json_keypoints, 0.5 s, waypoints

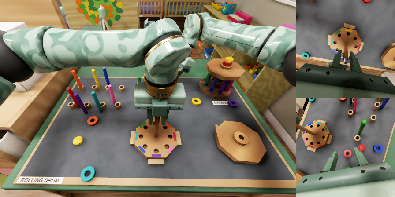R 597 -66 116, -24 43 -87, 87 49 0, 51. L 407 -26 130, 0 0 -100, -3 -100 0, 26. Base. Head 0 46. Camera 196 0 441, 69 0 -73, 0 -100 0
{"right": {"points": [626.1, -117.8, 220.6, 565.8, -83.5, 116.4, 627.8, -48.8, 116.2]}, "left": {"points": [407.5, -25.4, 249.9, 406.2, -48.4, 129.9, 407.6, -2.7, 129.8]}, "base": [0.0, 0.0, 0.000], "head": [0.000, 0.811]}

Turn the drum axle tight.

{"right": {"points": [626.2, -117.9, 221.0, 565.9, -83.6, 116.8, 627.9, -48.9, 116.6]}, "left": {"points": [407.4, -25.8, 250.3, 426.9, -37.0, 130.2, 387.2, -14.4, 130.3]}, "base": [-0.1, 0.0, 0.000]}
